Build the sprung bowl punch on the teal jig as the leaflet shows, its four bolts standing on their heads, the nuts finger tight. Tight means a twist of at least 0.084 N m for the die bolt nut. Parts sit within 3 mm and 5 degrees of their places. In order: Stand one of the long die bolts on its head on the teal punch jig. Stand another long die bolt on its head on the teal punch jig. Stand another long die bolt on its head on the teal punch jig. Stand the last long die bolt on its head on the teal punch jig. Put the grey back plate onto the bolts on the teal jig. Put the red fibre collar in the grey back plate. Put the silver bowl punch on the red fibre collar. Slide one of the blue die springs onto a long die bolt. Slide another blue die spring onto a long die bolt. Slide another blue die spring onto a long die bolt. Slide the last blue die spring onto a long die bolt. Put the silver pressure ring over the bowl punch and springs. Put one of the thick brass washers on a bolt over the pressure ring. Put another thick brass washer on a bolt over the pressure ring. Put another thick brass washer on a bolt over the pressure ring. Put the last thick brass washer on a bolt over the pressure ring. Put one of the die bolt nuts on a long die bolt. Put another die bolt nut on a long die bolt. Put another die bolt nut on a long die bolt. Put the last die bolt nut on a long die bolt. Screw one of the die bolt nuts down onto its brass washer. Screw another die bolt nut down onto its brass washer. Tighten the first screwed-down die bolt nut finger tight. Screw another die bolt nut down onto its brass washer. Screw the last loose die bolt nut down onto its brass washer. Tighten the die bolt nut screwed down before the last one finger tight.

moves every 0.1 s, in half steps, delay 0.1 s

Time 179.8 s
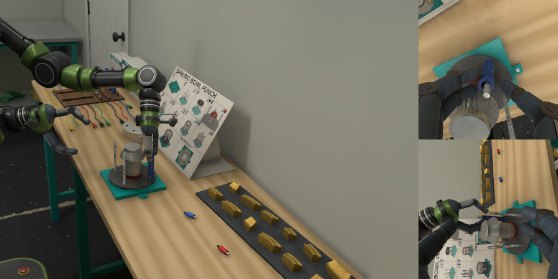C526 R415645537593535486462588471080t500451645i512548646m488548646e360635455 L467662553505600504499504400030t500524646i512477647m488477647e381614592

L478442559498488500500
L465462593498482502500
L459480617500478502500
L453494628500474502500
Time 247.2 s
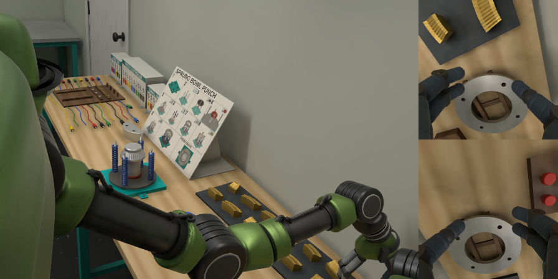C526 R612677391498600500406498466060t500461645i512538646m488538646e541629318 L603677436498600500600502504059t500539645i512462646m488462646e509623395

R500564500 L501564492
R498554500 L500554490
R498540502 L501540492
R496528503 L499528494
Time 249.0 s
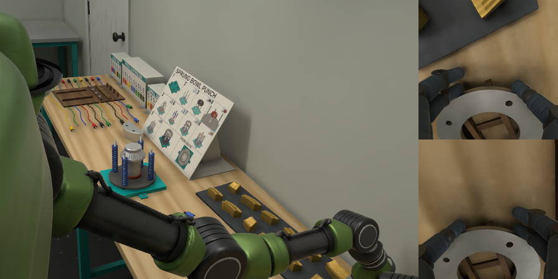C526 R612690394500600499406499466060t500462645i512538646m488539646e542626321 L604690433499600501600501505060t500539646i512462646m488461647e509624393

R492498514 L503498479m500501500
R492494512m500497500 L501496480
R492490512t500496500 L501490480m500502500
R492484512 L501484480
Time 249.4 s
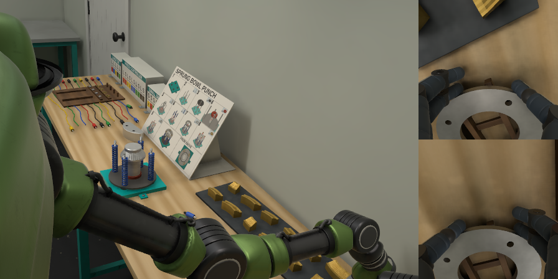C526 R612690394499600499406499466060t500462645i512538646m488540647e542626321 L604690433499600501600501506060t500539646i512462646m488461647e509624393

R492478514t500496501m500496500 L503478481t500501499m500503500
R494470513m500496500 L503474481
R494466513m500495500 L503472481
R494470513 L503476479m500503500
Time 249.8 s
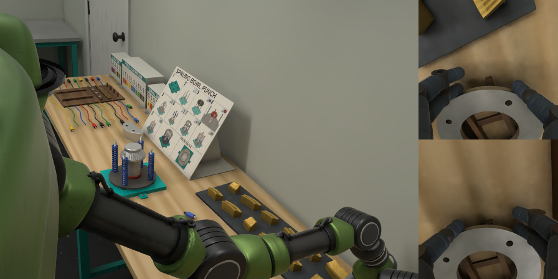C526 R612688394499600498406498466062t500460646i512538646m488540647e542626321 L604687433498600501600502506060t500539645i512462646m488461647e509625393

R494478511m500495499 Lt500501500
Rm500495499 Lm500503499
Rt500499499 L503494481
Rm500494499 Lm500504499
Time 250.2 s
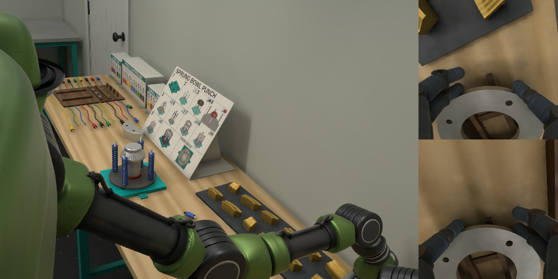C526 R611687394499600498406498466062t500460646i512538646m488539647e542626321 L603686433498600501600502506061t500540645i512462646m488461646e509625393

hold
R487476517 L495482483
R475456519 L483464487
R457434524m500494498 L466442492
R442414528t500500499 L451424496
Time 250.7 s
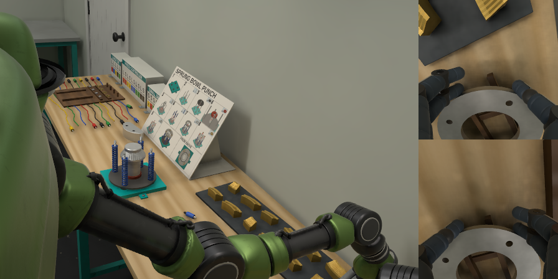C526 R610684395498600498406498466062t500460645i512538646m488539647e540627320 L602683433498600501600502506061t500540645i512462646m488462646e506627392

R432406532t500501500 L441414500498504500500
R425404533504500501500 L435410501m500504500
R421406534 L431414502
R417410535m500493499 L427418502
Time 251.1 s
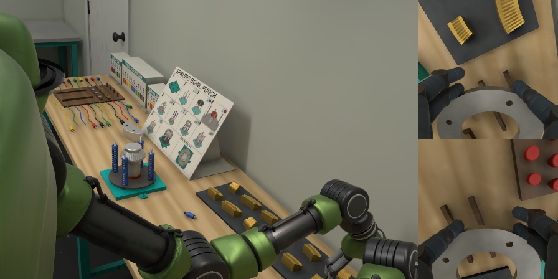C526 R599671398499600499406498467061t500460645i512538646m488539646e535630321 L592670436498600501600502505061t500540645i512462646m488462647e500633393

R413414535 L424424505498506500500
R409420536502500500500 L420426506t500499500
R405426537m500492499 L416434506
R399432540 L412440507
